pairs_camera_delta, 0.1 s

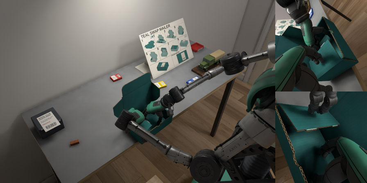R 79 157 1199, 0 76 65, -98 -14 15, 47, tips 15 15 124, 24 77 125, 7 79 125, -10 40 66, -21 39 59. L -21 166 1071, -26 51 82, -67 51 -54, 61, tips 15 -7 125, 23 -81 125, 6 -86 125, -10 -41 66, -21 -39 60. Base. Camera 919, 0 -76 -65

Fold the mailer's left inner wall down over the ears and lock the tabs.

R: position x=+2 y=+9 z=+9 rotation rx=+0.0 ry=+0.5 rz=+0.0 grip=-3 thumb thumb_x=+5 thumb_y=+4 thumb_z=+0 index index_x=+1 index_y=+1 index_z=+0 middle middle_x=-1 middle_y=+2 middle_z=+2 ring ring_x=+0 ring_y=+0 ring_z=-1 little little_x=+0 little_y=+0 little_z=+0 | L: position x=+7 y=+11 z=+23 rotation rx=+0.5 ry=+0.6 rz=+3.8 grip=+4 thumb thumb_x=+0 thumb_y=+0 thumb_z=+0 index index_x=+2 index_y=-8 index_z=+0 middle middle_x=+0 middle_y=+0 middle_z=+0 little little_x=+0 little_y=+0 little_z=-1 | base forward=+0 left=+0 turn_left=+0.0
